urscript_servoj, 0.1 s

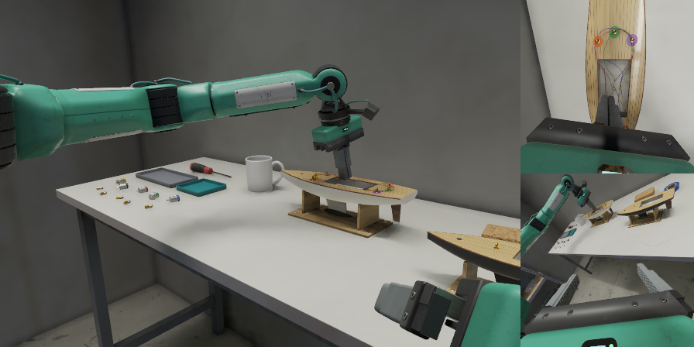R joints 44 21 -21 98 -88 87 -15, 608 -66 975, -2 90 -43, 89 -18 -42, 110. L joints 83 68 -76 74 -101 86 -50, 650 613 913, 18 8 -98, -81 -56 -20, 1. Torso joints 535. Camera 477 -300 1153, -2 97 -25, 100 1 -4
servoj([0.7765, 0.3701, -0.3636, 1.7024, -1.5280, 1.5197, -0.2616]) # right
rq_move(0) # right
servoj([1.4495, 1.1787, -1.3264, 1.2932, -1.7560, 1.5082, -0.8658]) # left
rq_move(253) # left
set_torso([0.535])

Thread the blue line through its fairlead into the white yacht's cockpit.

servoj([1.4323, 1.1658, -1.3343, 1.3317, -1.8052, 1.4703, -0.7416]) # left
rq_move(243) # left
